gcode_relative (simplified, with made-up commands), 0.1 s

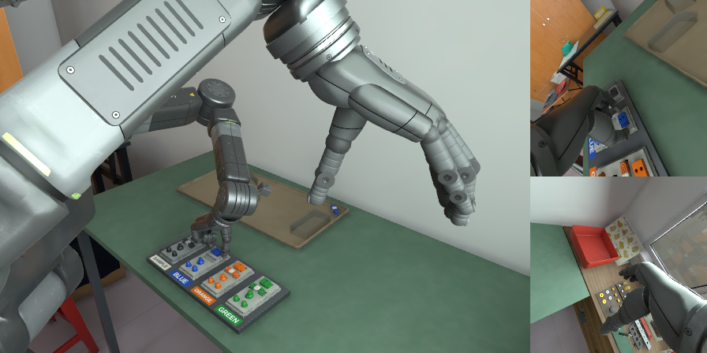R 580 -180 472, 0 0 -100, 100 0 0, 96, tips 15 -12 123, 21 106 124, 4 106 125, -13 107 122, -28 104 102. L 268 301 38, -3 2 -100, 80 -60 -4, 22, tips 15 -21 124, 16 -72 125, 6 -43 74, -10 -41 66, -21 -39 59. Base. Camera 529 -522 661, -14 88 -45, 99 14 -3

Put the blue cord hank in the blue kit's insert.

T2 G91 G1 X-0.1 Y0.2 Z5.0 A0.0 B0.0 C0.0 S21.7
